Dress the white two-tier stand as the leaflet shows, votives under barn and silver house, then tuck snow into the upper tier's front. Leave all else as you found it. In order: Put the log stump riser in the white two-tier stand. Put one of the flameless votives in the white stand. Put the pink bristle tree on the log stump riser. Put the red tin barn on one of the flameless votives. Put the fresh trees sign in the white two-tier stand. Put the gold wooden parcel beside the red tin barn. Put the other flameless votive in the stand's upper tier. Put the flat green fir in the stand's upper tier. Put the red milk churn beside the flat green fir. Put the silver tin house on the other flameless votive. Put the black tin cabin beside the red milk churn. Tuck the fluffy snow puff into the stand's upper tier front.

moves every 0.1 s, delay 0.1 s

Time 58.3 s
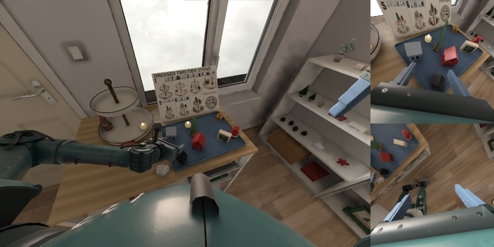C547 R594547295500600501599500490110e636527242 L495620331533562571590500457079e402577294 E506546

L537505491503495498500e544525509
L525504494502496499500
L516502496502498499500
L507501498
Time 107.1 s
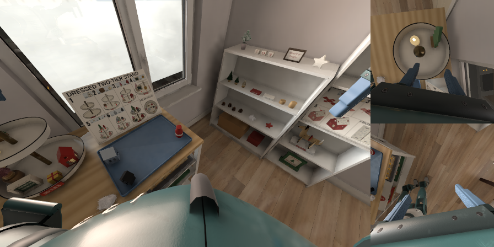C547 R594547295500600501599500490110e636527242 L351569333476597492470500595062e375540267 E506546

L562523517501526493500e500502498
L562523516500523494500e502501504
L562523516500520494500e504501511
L562523515500517495500e506502516
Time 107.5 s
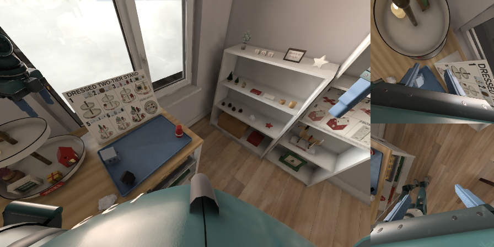C547 R594547295500600501599500490110e636527242 L377579339483598501507500600062e374542266 E506546

L562523514499516496500e507503519
L562523514499515497500e510504523
L561523514500513497500e513504527
L561523513500512497500e515504529
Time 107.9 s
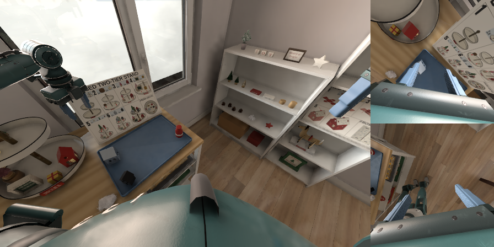C547 R594547295500600501599500490110e636527242 L403589346488599504530500595062e378543274 E506546

L560523513499511497500
L560523513499510497500
L560523513499510498500
L560522513500510498500
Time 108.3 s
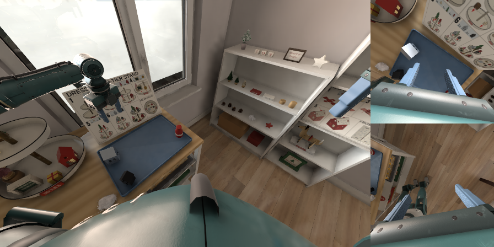C547 R594547295500600501599500490110e636527242 L429599351492600504544500590062e386546287 E506546

L560522513500510498500
L560523513499510497500e536509531
L561523513499509497500
L560522512499508498500
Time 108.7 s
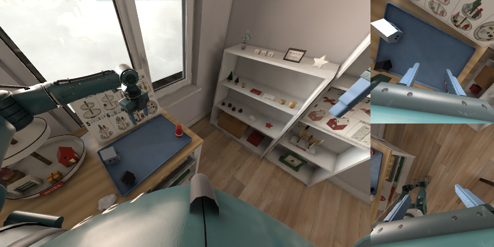C547 R594547295500600501599500490110e636527242 L455608357495600503557500582062e400551301 E506546

L559522512499508498500
L558521512499508498500
L555520512499508498500e549509517
L547517510499506498500
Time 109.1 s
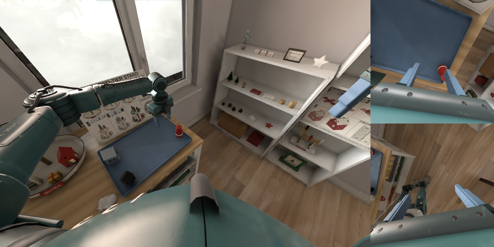C547 R594547295500600501599500490110e636527241 L480618362498600501567500575062e421556312 E506546

L537513508500504498500
L525509505500503499500
L515505504
L507503502
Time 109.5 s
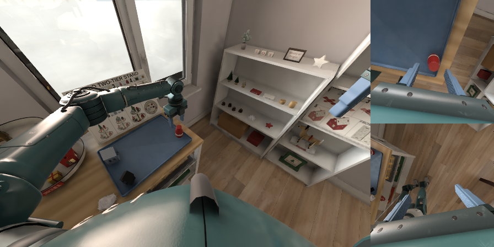C547 R594547295500600501599500490110e636527242 L494623365500600500571500570062e437559316 E506546

hold
hold
hold
L499507500
L499516500500501500500
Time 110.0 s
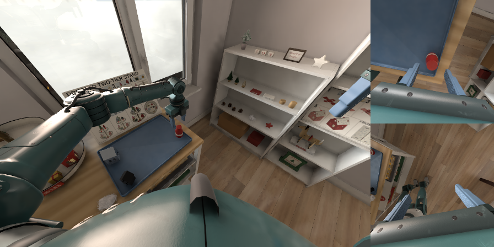C547 R594547295500600501599500490110e636527242 L496623365500600500571500570062e439560316 E506546

L499526500
L500532500
L500531499
L500524500
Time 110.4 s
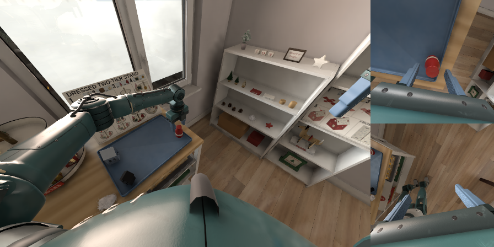C547 R594547295500600501599500490110e636527242 L495633365500600500572500570062e440565315 E506546

L500516500
L500510500500500499469
L500504500
L500501500500500500500
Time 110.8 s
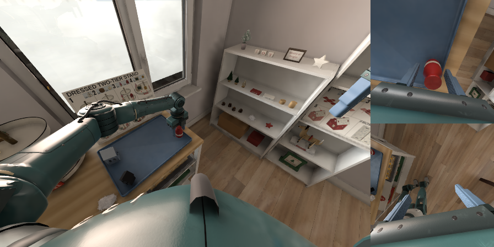C547 R594547295500600501599500490110e636527242 L495641365500600500572500570058e442569314 E506546

hold
hold
hold
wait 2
L500493500e498493502
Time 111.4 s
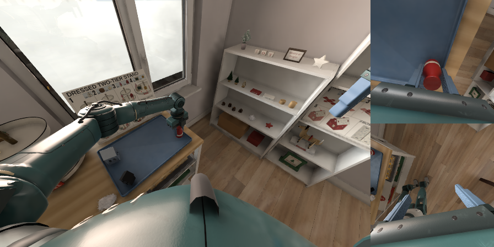C547 R594547295500600501599500490110e636527242 L495641365500600500572500570041e442569314 E506546

L499484500
L499478501
L496477500499500500500
L484476498499502500500
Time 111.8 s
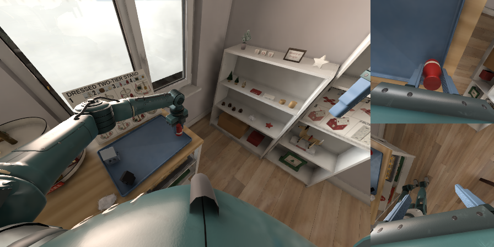C547 R594547295500600501599500490110e636527242 L495636365500600500572500570041e441566315 E506546

L468476495500504500500
L453475494500506500500
L443475492499507500500e448482488
L439475491499508500500
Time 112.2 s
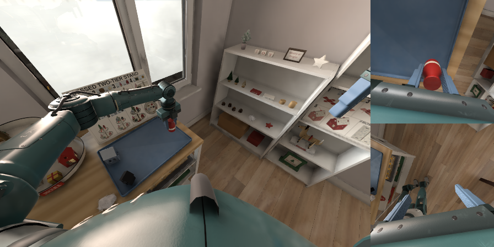C547 R594547295500600501599500490110e636527242 L483626363500600500575499566041e427561313 E506546

L438474490500508501500
L438474489500508501500
L438474488499508500500
L438474489499509500500
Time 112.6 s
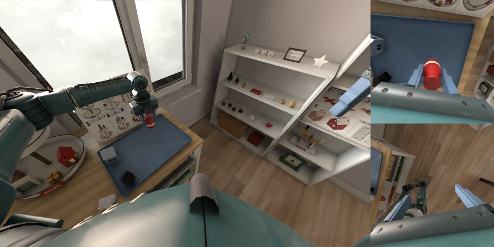C547 R594547295500600501599500490110e636527242 L456614359500600501583500556041e405554304 E506546

L439473489500509501500
L439473488500509501500e469484469
L439473487499509501500
L439474487499508500500
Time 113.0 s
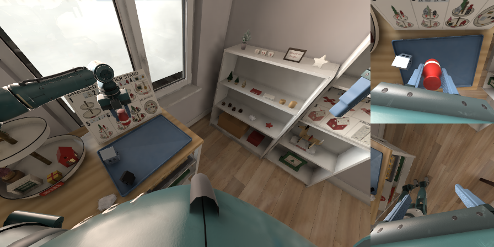C547 R594547295500600501599500490110e636527242 L430603354500600500589500545041e389548291 E506546

L439475488500508500500
L439476487500509501500
L438477487500510501500
L437480487500510501500
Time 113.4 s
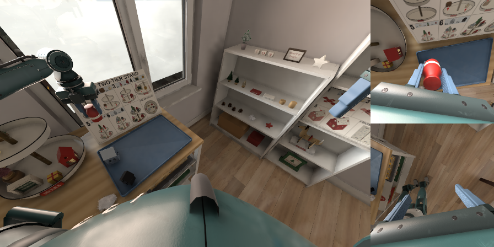C547 R594547295500600501599500490110e636527242 L404592349500600500594500533041e380545277 E506546

L436482487500510501500
L435486486499511501500
L435488486499511501500
L436491487500511501500
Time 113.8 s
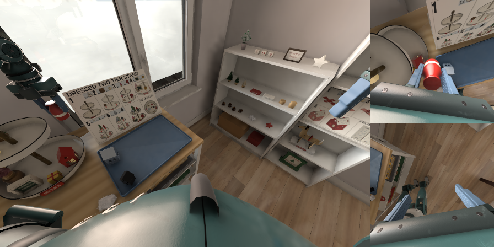C547 R594547295500600501599500490110e636527242 L376585343501600500598499518041e376543269 E506546

L438494488500511501500
L447498489500510501500
L458500491500508501500
L471500495500506502500e503495507
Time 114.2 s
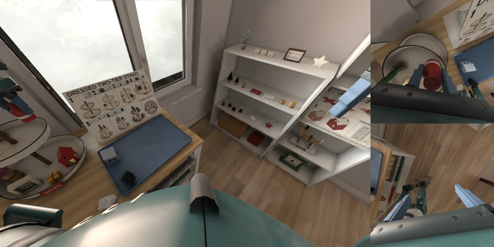C547 R594547295500600501599500490110e636527242 L351582337501600500600499502041e375543268 E506546

L482500498500504501500
L492500500500502501500
hold
hold
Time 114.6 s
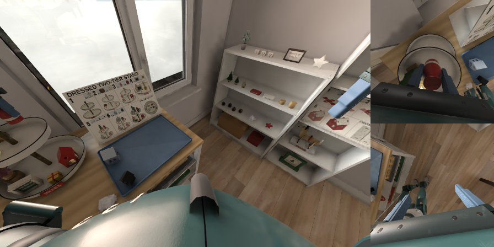C547 R594548295500600501599500490110e636527241 L342582336501600500600499496041e376542270 E506546

hold
L500508502
L500516503
L500522503
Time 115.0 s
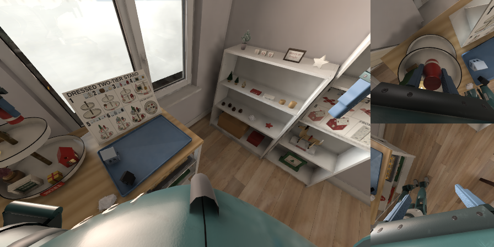C547 R594548295500600501599500490110e636527242 L342584336500600500600500496041e376542271 E506546

L500523501
L500521500
L500517500
L500511500
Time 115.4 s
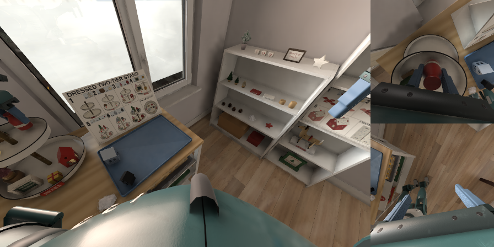C547 R594547295500600501599500490110e636527241 L342593337500600500600500496041e376544270 E506546

L500506500500500500514
hold
L500502500
hold
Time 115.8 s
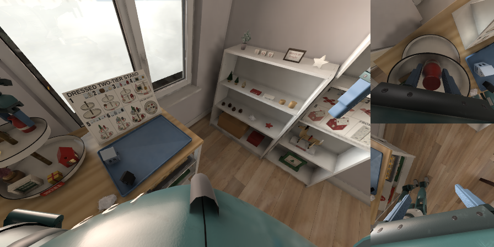C547 R594548295500600501599500490110e636527242 L342596337500600500600500496053e376545270 E506546

hold
hold
L500492500
L500484500
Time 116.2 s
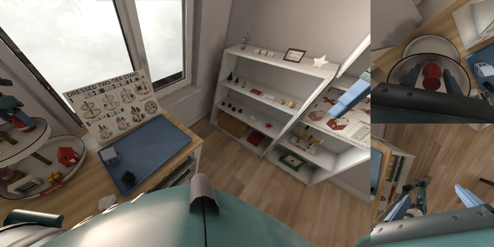C547 R594548295500600501599500490110e636527241 L342596337500600500600500496055e376545270 E506546

L501478500
L501476500
L502477501501500500500
L504480501501500500521
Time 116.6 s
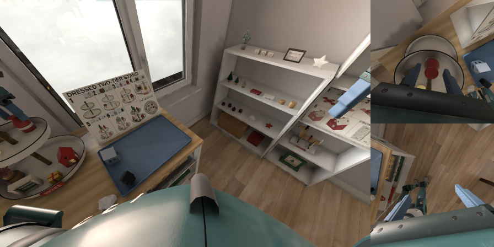C547 R594548295500600501599500490110e636527241 L342587337500600500600500496055e376543271 E506546

L510485501
L515490502
L519494504
L520496504500499499500
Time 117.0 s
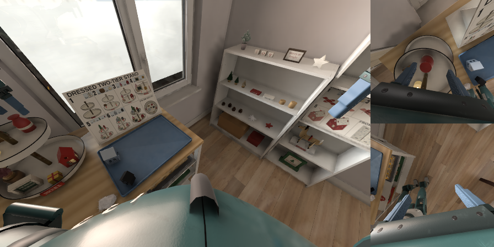C547 R594548295500600501599500490110e636527241 L347581338500600501600500496076e376542270 E506546

L520498503
L520499503
L521500503500499500500
L522500503
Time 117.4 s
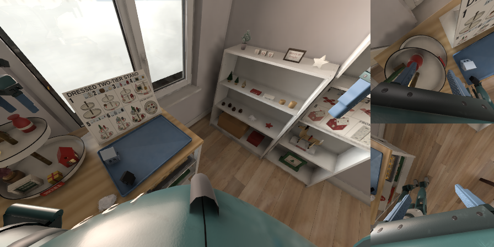C547 R594548295500600501599500490110e636527241 L356580339500600501600500497076e375543268 E506546

L528500505
L537500507501499499500
Re500500499 L548502509500498499500e501498502
L553503509500498499500
